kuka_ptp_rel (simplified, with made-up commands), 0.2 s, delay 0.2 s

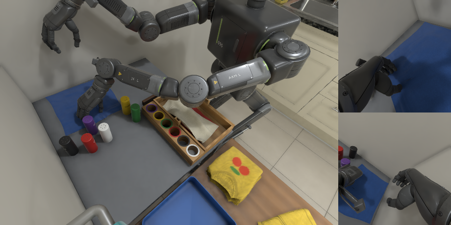R joints 81 3 -12 62 17 -95 -5, 694 -160 240, 5 -5 -100, 96 28 3, 49, tips 15 15 124, 21 79 125, 4 79 125, -13 80 122, -28 81 110. L joints 77 -6 -66 44 25 -74 60, 683 -20 15, 0 3 -100, -98 -21 -1, 43, tips 15 -18 125, 21 -76 125, 4 -76 125, -13 -76 122, -27 -78 110. Torso joints 226. Base. Camera 625 497 608, -32 -54 -78, -91 41 8

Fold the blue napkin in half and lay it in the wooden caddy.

R: PTP_REL {A1 0.03, A2 -0.01, A3 -0.01, A4 -0.13, A5 0.00, A6 0.07, A7 -0.02}
L: PTP_REL {A1 0.01, A2 -0.05, A3 0.01, A4 -0.15, A5 0.01, A6 0.08, A7 -0.05}
L: GRIP(24.6)
L: SET_thumb({thumb_x 0.3, thumb_y -5.2, thumb_z -1.2})
L: SET_index({index_x 0.0, index_y 2.5, index_z -0.6})
L: SET_middle({middle_x 0.0, middle_y 1.4, middle_z -0.6})
